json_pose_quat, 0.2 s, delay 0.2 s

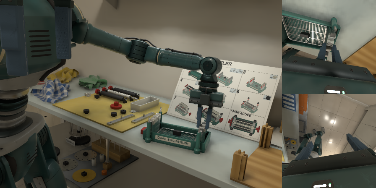R 303 -373 1243, 0 0 -100, 0 -100 0, 110. L 570 227 929, -4 -16 -99, 97 -25 0, 19. Base. Camera 481 -707 1304, -14 95 -28, 99 16 4
{"right": {"position": [0.303, -0.373, 1.243], "rotation": [0.001, 1.000, 0.000, 0.000], "gripper": 0.110}, "left": {"position": [0.570, 0.227, 0.929], "rotation": [0.053, 0.787, 0.611, -0.066], "gripper": 0.019}, "base": [0.000, 0.000, 0.000]}

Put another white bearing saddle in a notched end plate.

{"left": {"rotation": [0.054, 0.787, 0.611, -0.066], "gripper": 0.030}}
